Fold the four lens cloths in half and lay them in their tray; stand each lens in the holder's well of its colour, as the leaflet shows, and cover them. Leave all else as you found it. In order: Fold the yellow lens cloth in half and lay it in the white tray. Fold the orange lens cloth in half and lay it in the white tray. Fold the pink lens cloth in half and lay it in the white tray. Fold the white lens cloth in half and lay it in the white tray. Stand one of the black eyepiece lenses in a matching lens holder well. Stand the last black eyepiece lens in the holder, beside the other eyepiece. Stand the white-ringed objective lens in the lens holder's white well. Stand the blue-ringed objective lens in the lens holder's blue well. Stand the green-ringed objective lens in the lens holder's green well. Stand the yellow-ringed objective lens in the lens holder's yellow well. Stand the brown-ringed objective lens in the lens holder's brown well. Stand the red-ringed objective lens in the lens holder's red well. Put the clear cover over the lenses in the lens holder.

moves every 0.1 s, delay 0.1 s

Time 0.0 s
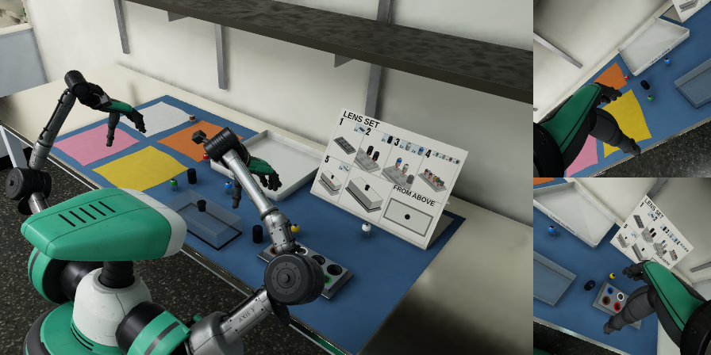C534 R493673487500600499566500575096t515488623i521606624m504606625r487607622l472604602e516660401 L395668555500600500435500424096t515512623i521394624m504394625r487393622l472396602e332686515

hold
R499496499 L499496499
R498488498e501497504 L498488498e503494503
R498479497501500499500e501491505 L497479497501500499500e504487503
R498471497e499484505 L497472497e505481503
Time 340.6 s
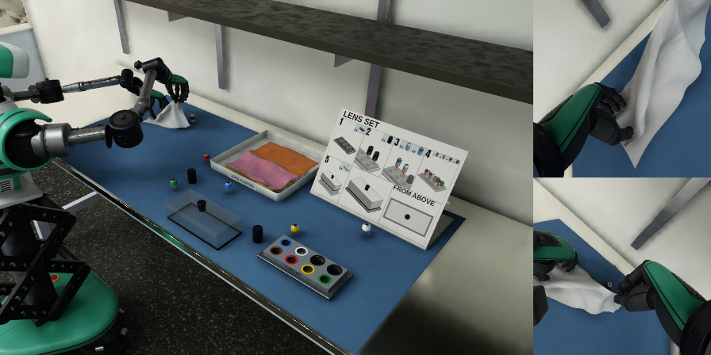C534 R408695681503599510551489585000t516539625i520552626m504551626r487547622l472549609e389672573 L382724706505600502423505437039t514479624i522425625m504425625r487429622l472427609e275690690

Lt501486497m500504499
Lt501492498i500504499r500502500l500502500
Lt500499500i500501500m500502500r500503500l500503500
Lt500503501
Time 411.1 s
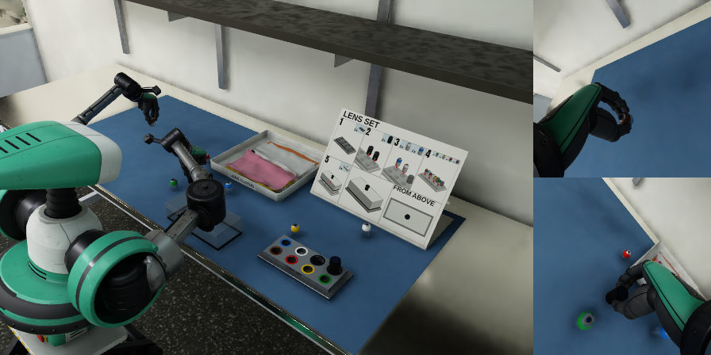C534 R436718581502600504532495595022t515529624i524566626m506565625r490540560l479540554e464673478 L391698645501600505478505403016t514470624i523440625m506438626r490457556l478458551e333680556

hold
R500499500r500501498l500501498
R500496500
R500492500r500501498l500501498
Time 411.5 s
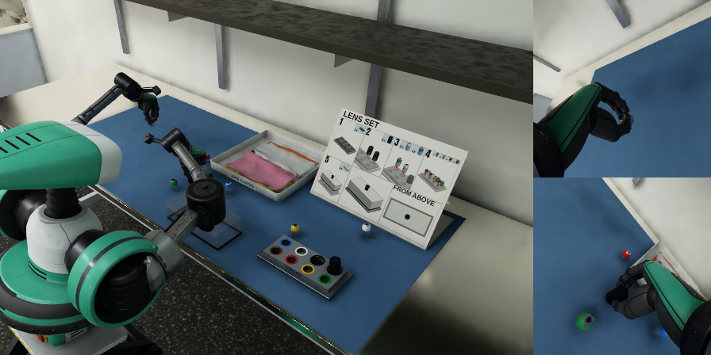C534 R436718581502600504532495595022t515529624i524566626m506565625r490541557l478541552e464673478 L391698645501600505478505403016t514470624i523440625m506438626r490457556l478458551e333680557

R500488499
R500487499
R500486499r499502499
R500486500
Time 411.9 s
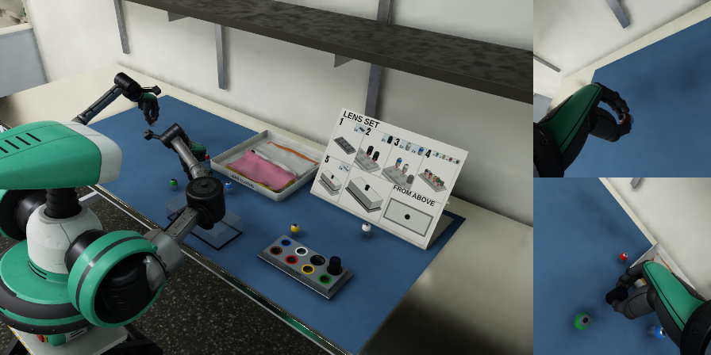C534 R436713580502600504532495595022t515529624i524566626m506565625r490542556l478542551e464671478 L391698645501600505478505403016t514470624i523440625m506438626r490457556l478458551e333680557

R500486500 Lt503489497m500506497
R500486499
R503486496500502500500
R507485492500504500500
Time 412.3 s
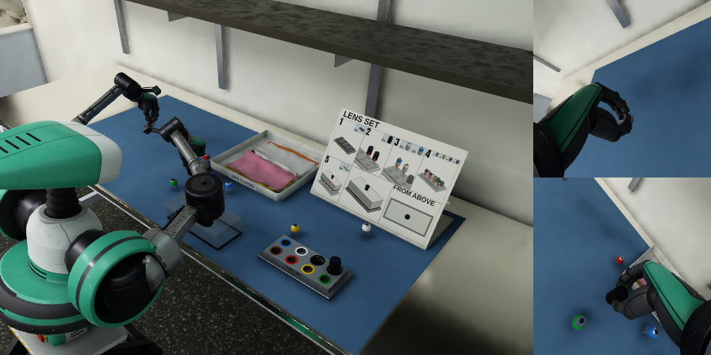C534 R437707580502600504534495594022t515529624i524566626m506565625r490543556l478542551e464668477 L391699645501600505478505403016t516471624i523440625m506438625r490457556l478458551e333680557

R514485486500508500500
R520486480500511501500
R526489475500513501500 Lt500489497m500505498
R529492472500513500500
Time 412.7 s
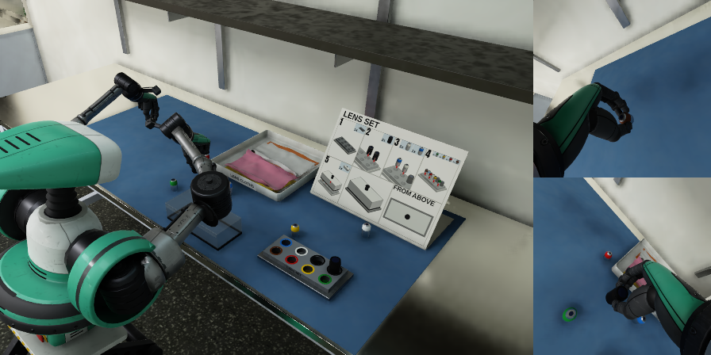C534 R444703573502600505546495589022t515529624i524566626m506565625r490543556l478542551e471665473 L391698645501600505478505403016t516471624i523440625m506438625r490457556l478458551e333680556

R529496471499512500500
R529498471499511500500
R531499469499511500500
R533499467499511500500
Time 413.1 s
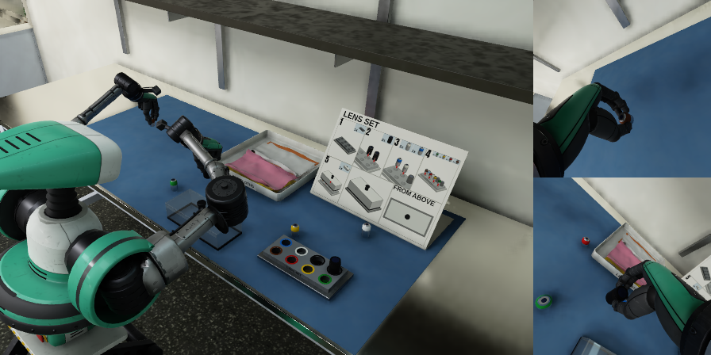C534 R457702560502600504561495579022t515529624i524566626m506565625r490543556l478542551e481663464 L391699645501600505478505403016t515471624i523440625m506438625r490457556l478458551e333680556

R535500465499511500500e525503473
R536500464499511500500
R538500462499511500500
R539499461499511500500
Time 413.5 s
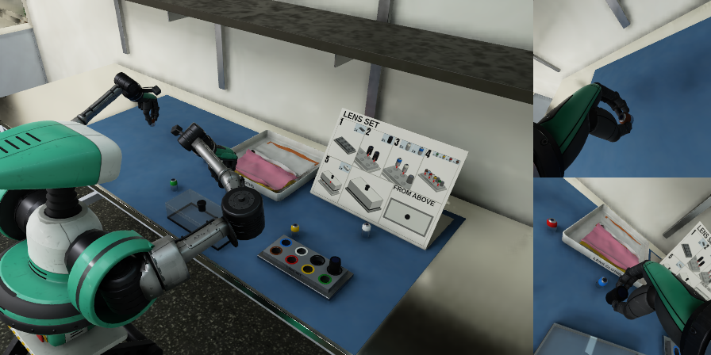C534 R472702545503600504572495569022t515529624i524566626m506565625r490543556l478542551e491664452 L391698645501600505478505403016t515471624i523440625m506438625r490457556l478458551e333680556

R539500460499511500500
R539500460499512500500
R538500460499511500500
R538499461500511500500
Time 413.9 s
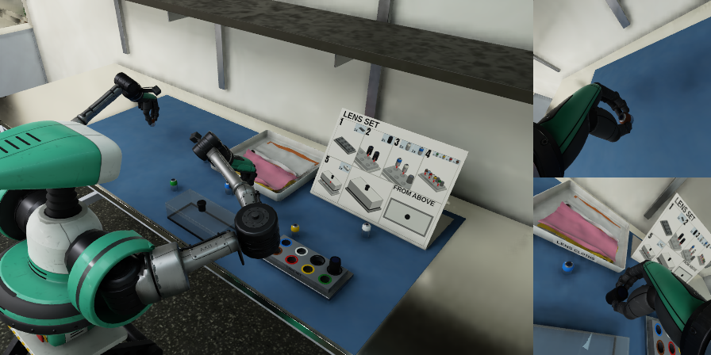C534 R485702531503600503581496558022t515529624i524566626m506565625r490543556l478542551e499665437 L391698645501600505478505403016t515471624i523440625m506438625r490457556l478458551e333680556

R538499461500511500500
R537499461499512500500
R537500460499512500500
R538499459499512500500
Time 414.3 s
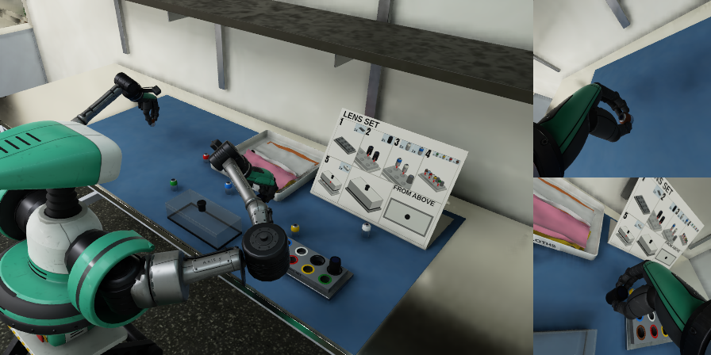C534 R500702516504600503589496545022t515529624i524566626m506565625r490543556l478542551e503666422 L391698645501600505478505403016t515471624i523440625m506438625r490457556l478458551e333680556

R539499458499513500500
R538499458500513500500
R535500460500512499500 Lt499489497m500504498
R533500462499511500500
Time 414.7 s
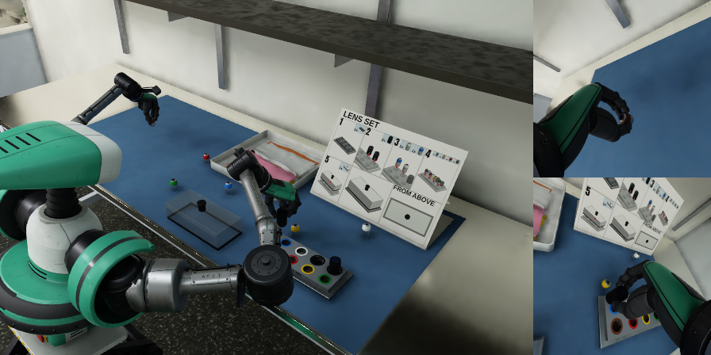C534 R516702499504600502596495528022t515529624i524566626m506565625r490543556l478542551e504668407 L391698645501600505478505403016t515471624i523440625m506438625r490457556l478458551e333680556

R530500466499509500500
R528499470500508500500
R523499475500506500500
R519499479500504500500
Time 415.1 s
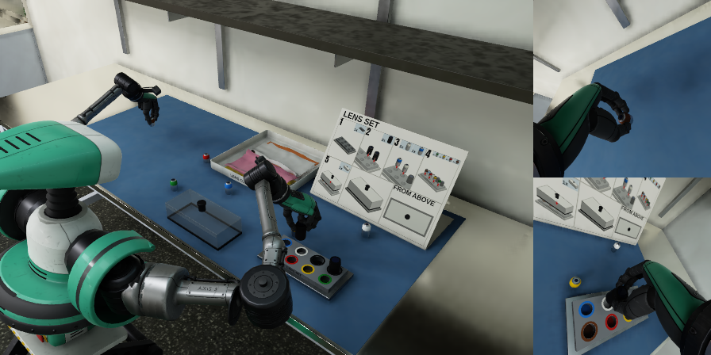C534 R528702486504600501598496517022t515529624i524566626m506565625r490543556l478542551e502670397 L391698645501600505478505403016t513470624i523440625m506437625r490457556l478458551e333680556

R515501483
R513502486 Lt502489497
R510504489
R508506490
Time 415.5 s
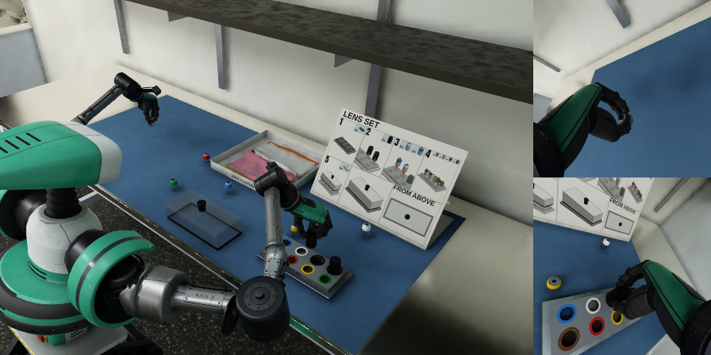C534 R533703481504600501599496516022t515529624i524566626m506565625r490543556l478542551e501671392 L391698645501600505478505403016t514470624i523440625m506437625r490457556l478458551e333680556

R507508492
R506508493
R505508495
R504508496
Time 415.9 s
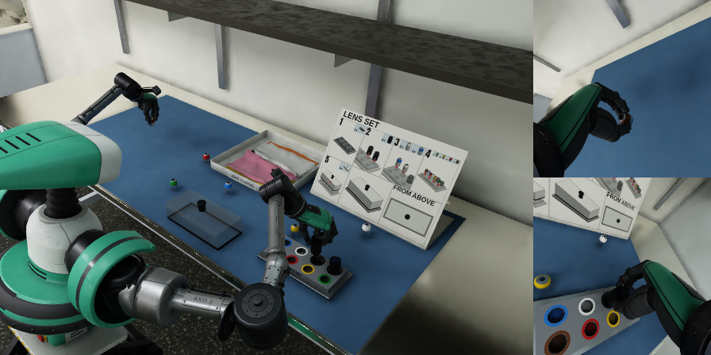C534 R535707478504600501599496516022t515529624i524566626m506565625r490543556l478542551e500672389 L391698645501600505478505403016t514470624i523440625m506437625r490457556l478458551e333680556

R502507497
R501506498
R501503499
hold
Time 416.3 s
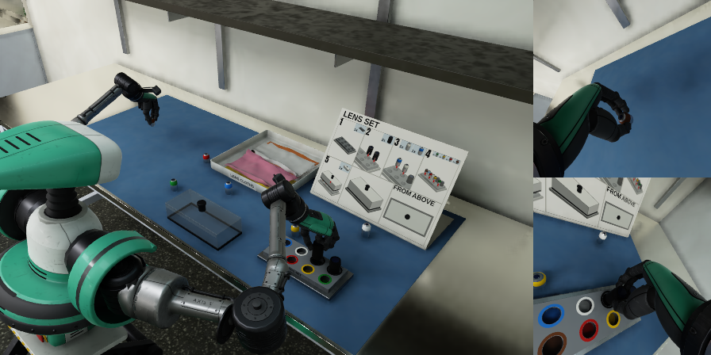C534 R536709477504600501599496516022t515529624i524566626m506565625r490543556l478542551e500673388 L391698645501600505478505403016t514470624i523440625m506437625r490457556l478458551e333680556

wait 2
R499501499
R500503499 Lt503489497m500505499
R500505499
R500505500
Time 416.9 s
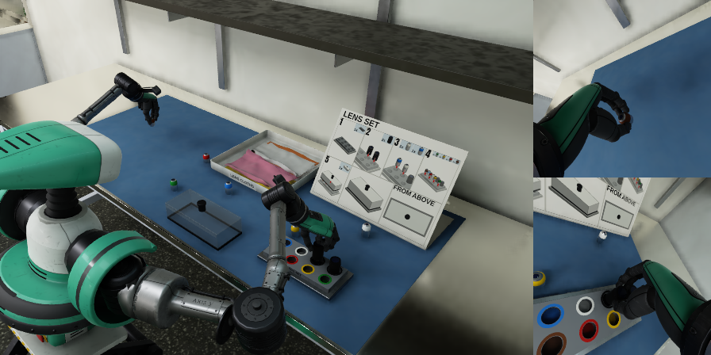C534 R536710477504600501599496516022t515529624i524566626m506565625r490543556l478542551e500673387 L391698645501600505478505403016t515470624i523440625m506438625r490457556l478458551e333680556

R499506500
R500505500
R500505500t500510497i500494498m499494498
R500505500
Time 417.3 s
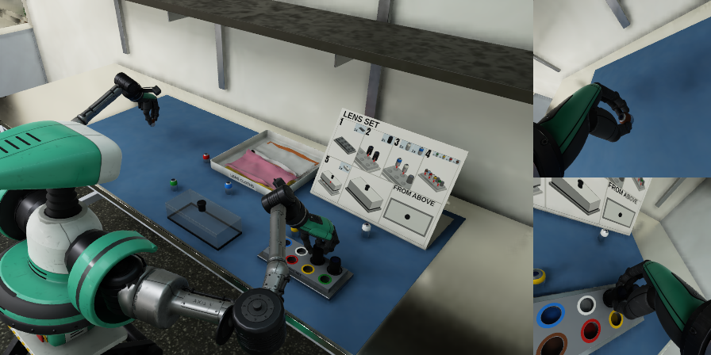C534 R536712477504600501599496516022t515529624i524566626m506565625r490543556l478542551e500674387 L391698645501600505478505403016t515470624i523440625m506438626r490457556l478458551e333680556

R499506500
R500506499
R500505499
R500504500
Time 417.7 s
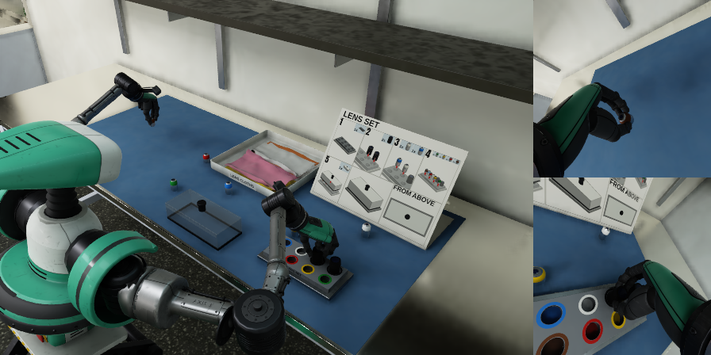C534 R536715477504600501599496516022t515528624i524565625m505565625r490543556l478542551e500674387 L391698645501600505478505403016t515470624i523440625m506438626r490457556l478458551e333680556

hold
R500501500
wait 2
R500499499t500506499i499498499m500498499 Lt500489497
R500498499t500499500i500501500m500500501
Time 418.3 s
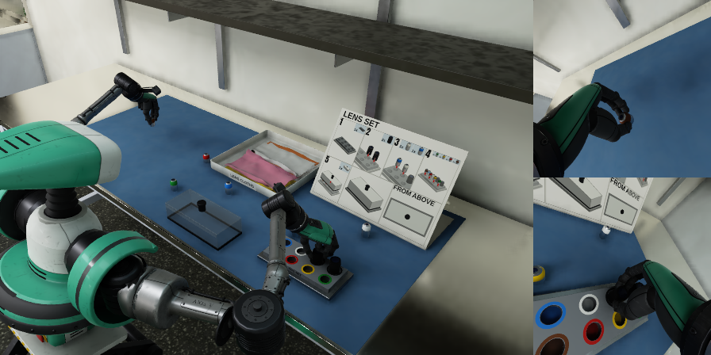C534 R536716477504600501599496516022t515528624i524565625m505565625r490543556l478542551e500674387 L391698645501600505478505403016t515470624i523440625m506438626r490457556l478458551e333680556

Rm500501500
Rt500498500i500501500m500502500
Rt500498500i500502500m500502499
Rt500498500i500503500m500503500
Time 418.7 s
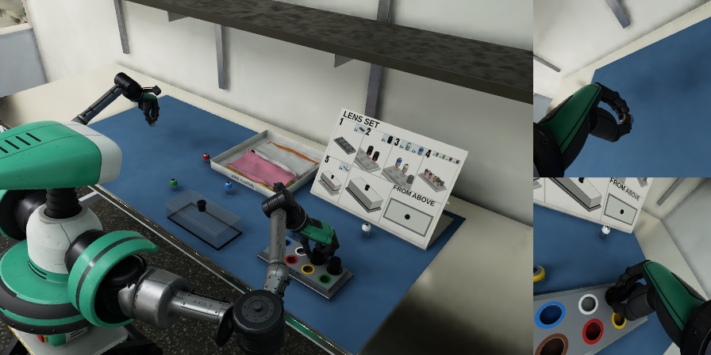C534 R536715477504600501599496516026t515526624i524567625m505567625r490543556l478542551e500674387 L391698645501600505478505403016t515470624i523440625m506438626r490457556l478458551e333680556

Rt500496500i500505500m500505500r500498504l500499503
hold
Rm501503500r500498507l501498506
Rl500499503
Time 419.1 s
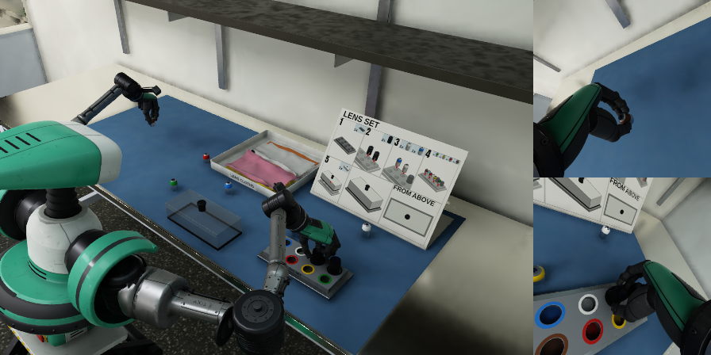C534 R536715477504600501599496516035t515522624i524572625m506572625r490541562l478540556e500674387 L391698645501600505478505403016t515470624i523440625m506438626r490457556l478458551e333680556

Rr500500504l500500503
Ri499500500r500500502l500500502
Rr500500502
Rr500500502
Rl501500501
R499498500
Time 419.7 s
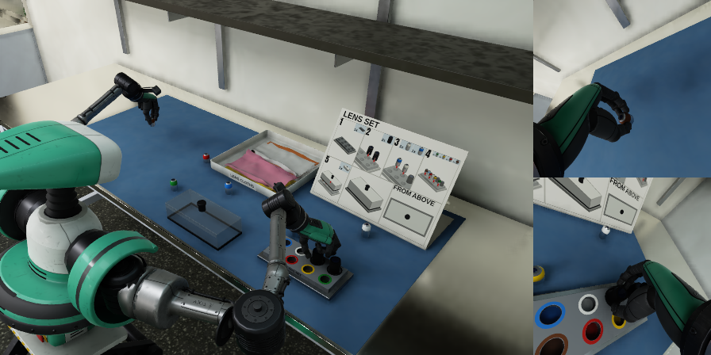C534 R536715477504600501599496516035t515522624i523572625m506572625r490541566l478540558e500674387 L391698645501600505478505403016t515470624i523440625m506438626r490457556l478458551e333680556

R499495500e500495501
R500491500l500499501
R500489500
R500489499t500499500i500501500
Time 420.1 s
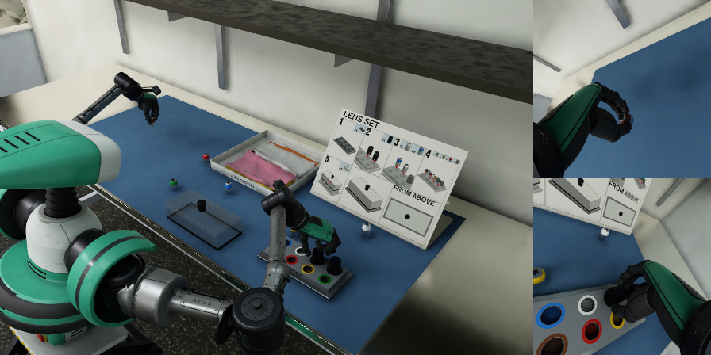C534 R536712477504600501599496516035t515522624i523572625m506572625r490541566l478539560e500673387 L391698645501600505478505403016t515470624i523440625m506438626r490457556l478458551e333680556

R500487500
R500486500m500501500
R500486501
R504487503500499500500t501498500i500502500m500502500
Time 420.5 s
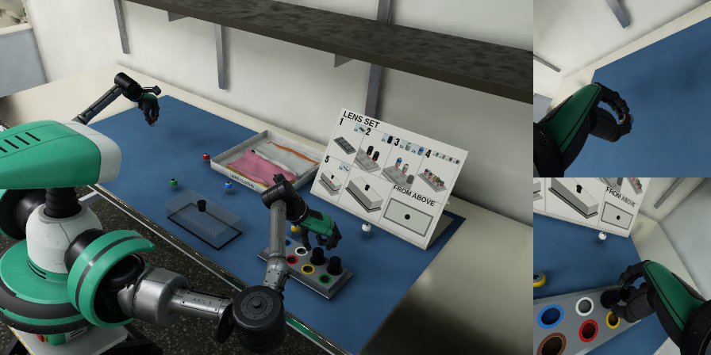C534 R536707477504600501599496516037t514521624i523573625m506573625r490541566l478539560e500672388 L391698645501600505478505403016t515470624i523440625m506438626r490457556l478458551e333680556

R510487508500497500500m500502500
R516488514500496500500t500497500i500502500m500502500
R520492518500495499500t500498500
R525496522500495499500t500498500i500502500m500502500
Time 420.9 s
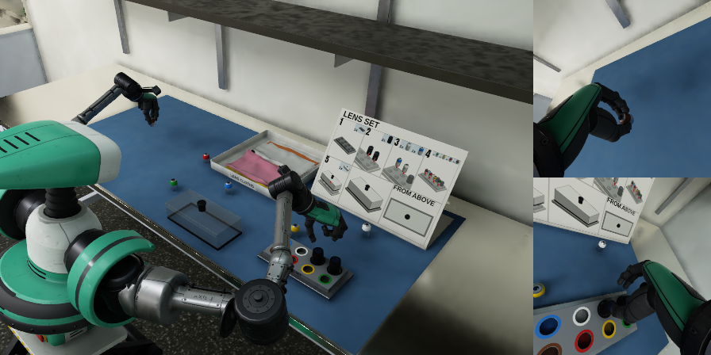C534 R542703482504600501598496521042t515518624i523575625m506575625r490541566l478539560e501671393 L391698645501600505478505403016t515470624i523440625m506438626r490457556l478458551e333680556

R530499526500494500500
R535500530500493500500t500499500
R539502532501493499500t500499500
R539502532501493499500m500501500
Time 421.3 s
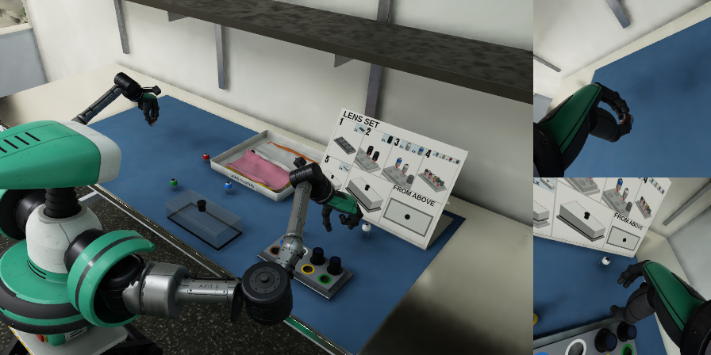C534 R557703495503600501595496531045t515517624i523577625m506577625r490541566l478539560e504670405 L391698645501600505478505403016t515470624i523440625m506438626r490457556l478458551e333680556

R536502530501494499500
R530501526501495499500
R524502521501496499500
R519504516500497499500
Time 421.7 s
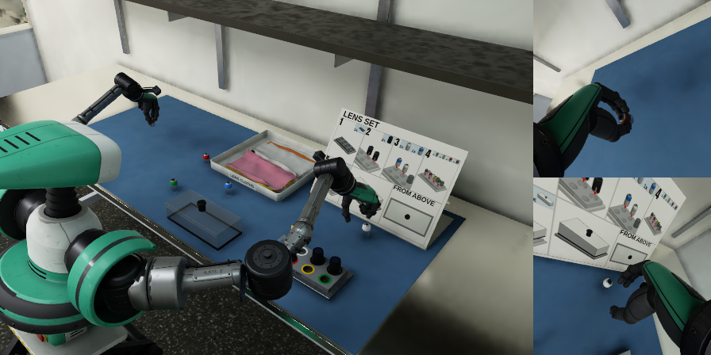C534 R568704504503600502593497537045t515517624i523577625m507577625r490541566l478539560e504670420 L391698645501600505478505403016t515470624i523440625m506438626r490457556l478458551e333680556

R516506513500497498500
R512508510
R509509507501499499500
R507508505501499500500
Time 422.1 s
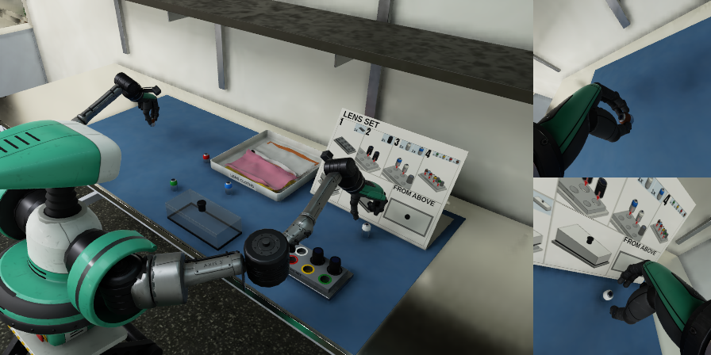C534 R573707509504600501592496540045t515517624i523577625m507577625r490541566l478539560e502671427 L391698645501600505478505403016t515470624i523440625m506438626r490457556l478458551e333680556

R505507504
R503505503 Lt502489497
hold
hold
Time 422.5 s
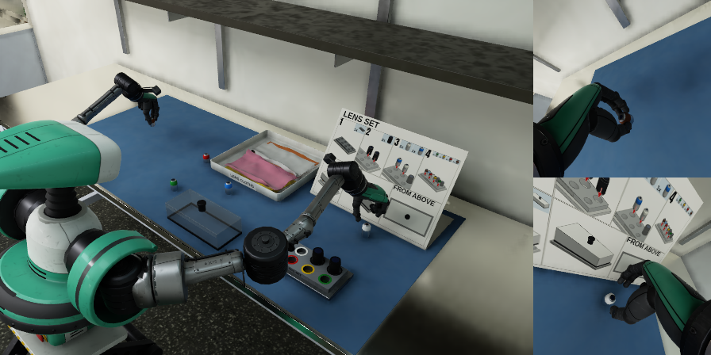C534 R574709510504600502591496541045t515517624i523577625m507577625r490541566l478539560e502672429 L391698645501600505478505403016t515470624i523440625m506438626r490457556l478458551e333680556

hold
R500501499m500499500
R500504500t500501500i500501500
R500506500t500505499i500498500m500498499r500500499l501500499
R500507500t500502500i500499500m500498500r500499500l501500500
